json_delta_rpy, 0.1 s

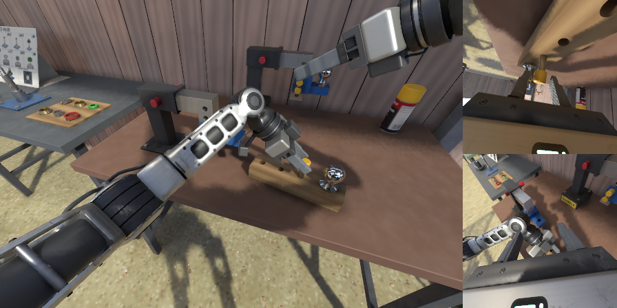R 452 -192 321, 68 47 -57, 57 -82 0, 72. L 447 -226 99, -20 -70 -68, 96 -27 0, 40. Base. Camera 124 -9 418, 76 -8 -65, -11 -99 0

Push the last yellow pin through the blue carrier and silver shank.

{"left": {"position": {"x": 0.8, "y": -0.1, "z": -0.7}}}
